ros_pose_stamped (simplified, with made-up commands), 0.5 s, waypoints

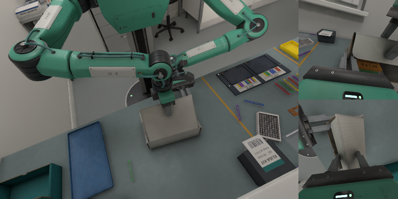R 579 2 156, 11 1 -99, 99 1 11, 53. L 554 108 110, 98 2 -21, 2 -100 2, 10. Base. Camera 898 -64 689, -58 1 -81, 22 96 -14
right_pose: {position: {x: 0.5787, y: 0.0017, z: 0.1558}, orientation: {x: 0.701, y: 0.711, z: 0.045, w: 0.035}}
right_gripper: {position: 0.0529}
left_pose: {position: {x: 0.5544, y: 0.1077, z: 0.1105}, orientation: {x: 0.777, y: 0.016, z: 0.629, w: 0.002}}
left_gripper: {position: 0.0101}
base: {forward: 0.0000, left: 0.0000, turn_left: 0.000}

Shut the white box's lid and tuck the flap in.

right_pose: {position: {x: 0.5710, y: 0.0024, z: 0.1434}, orientation: {x: 0.697, y: 0.708, z: 0.084, w: 0.077}}
right_gripper: {position: 0.0524}
left_pose: {position: {x: 0.5029, y: 0.1516, z: 0.1167}, orientation: {x: 0.797, y: -0.028, z: 0.603, w: -0.025}}
base: {forward: 0.0000, left: -0.0001, turn_left: 0.000}
